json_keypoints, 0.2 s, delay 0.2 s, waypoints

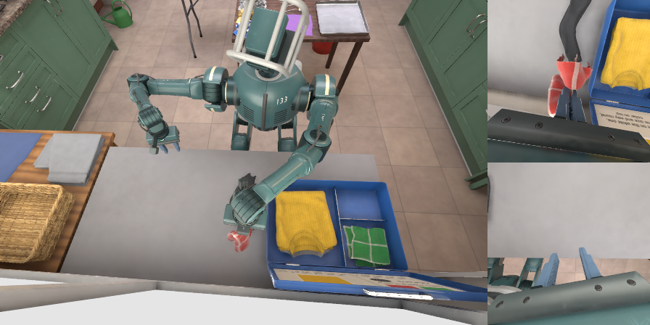R 306 -362 958, 0 0 -100, 33 -94 0, 40. L 578 -12 1038, 2 -9 -100, -1 100 -10, 2. Base. Camera 710 45 1725, -45 -12 -89, -16 99 -5
{"right": {"points": [305.4, -361.6, 1078.5, 295.6, -333.8, 958.4, 315.6, -390.2, 958.6]}, "left": {"points": [576.2, -0.1, 1157.4, 578.0, -0.4, 1036.9, 578.1, -22.6, 1039.0]}, "base": [0.0, 0.0, 0.000]}

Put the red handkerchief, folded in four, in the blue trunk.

{"right": {"points": [305.9, -361.3, 1078.5, 296.4, -333.3, 958.4, 315.5, -390.1, 958.6]}, "left": {"points": [576.1, -0.1, 1157.1, 577.8, -1.6, 1036.7, 578.0, -21.5, 1038.7]}, "base": [-7.3, 66.2, 0.030]}
